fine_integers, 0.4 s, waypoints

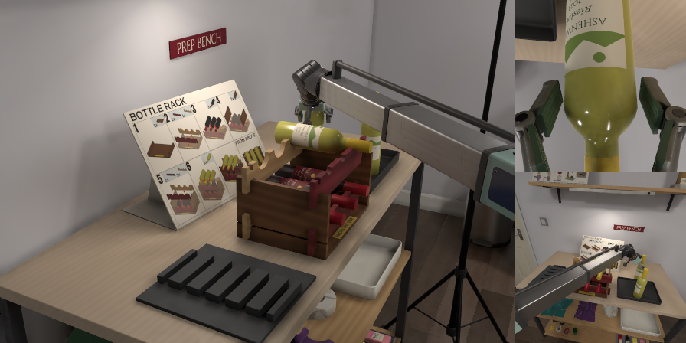R 873 -739 134, 19 -68 -71, 96 28 0, 73. Camera 244 817 642, 43 -82 -38, -88 -47 0
87293,-73922,13392,14721,19570,-6139,7327

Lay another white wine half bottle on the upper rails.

87293,-73919,13403,14721,19576,-6130,3325
